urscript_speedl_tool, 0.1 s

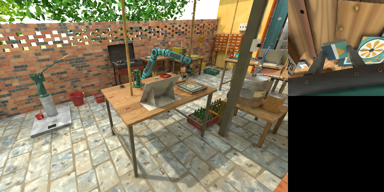R 514 608 1670, -21 95 -23, 74 0 -68, 57. Base. Camera 697, -2 45 89, 100 5 0

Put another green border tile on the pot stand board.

speedl(in_tool([-0.008, 0.074, 0.057, 0.15, 0.03, 0.51]), a=5)
rq_move(143)
set_base([0.000, 0.000, 0.00])
